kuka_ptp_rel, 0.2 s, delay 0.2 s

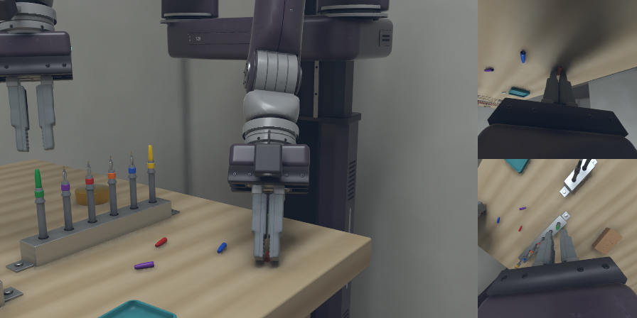R joints -18 68 8 46 11 48 141, 623 30 141, 14 19 -97, 78 -62 -1, 17. L joints 5 36 66 65 36 -21 -14, 500 271 18, 47 24 -85, -46 89 0, 6. Torso joints 801. Camera 983 553 251, -81 -54 -22, -55 83 -1

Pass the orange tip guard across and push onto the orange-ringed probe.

R: PTP_REL {A1 2.45, A2 -5.23, A3 5.18, A4 4.73, A5 16.08, A6 -3.41, A7 -17.36}
R: GRIP(19.7)
L: PTP_REL {A1 0.42, A2 -3.53, A3 0.05, A4 2.03, A5 -0.08, A6 2.33, A7 1.12}
L: GRIP(6.1)
